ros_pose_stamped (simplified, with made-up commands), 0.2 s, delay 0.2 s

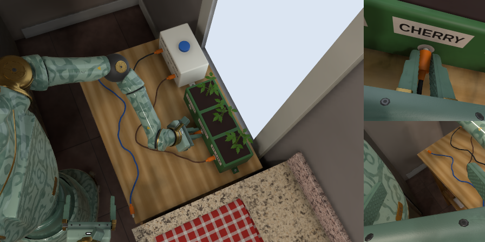R 294 -68 346, -11 95 -30, 98 6 -16, 110. L 626 261 49, 72 36 -60, 45 -89 0, 15. Base. Camera 458 -247 1460, 7 36 -93, 100 3 9
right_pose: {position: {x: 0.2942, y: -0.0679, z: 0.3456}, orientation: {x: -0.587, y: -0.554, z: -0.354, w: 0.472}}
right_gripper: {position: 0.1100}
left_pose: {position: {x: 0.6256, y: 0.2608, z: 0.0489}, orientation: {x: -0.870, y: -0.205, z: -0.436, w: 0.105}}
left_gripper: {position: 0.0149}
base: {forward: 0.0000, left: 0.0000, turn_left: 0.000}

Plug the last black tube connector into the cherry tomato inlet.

right_pose: {position: {x: 0.2946, y: -0.0678, z: 0.3455}, orientation: {x: -0.587, y: -0.554, z: -0.354, w: 0.472}}
left_pose: {position: {x: 0.6389, y: 0.2675, z: 0.0513}, orientation: {x: -0.866, y: -0.204, z: -0.444, w: 0.107}}
left_gripper: {position: 0.0000}
base: {forward: 0.0001, left: 0.0000, turn_left: 0.000}
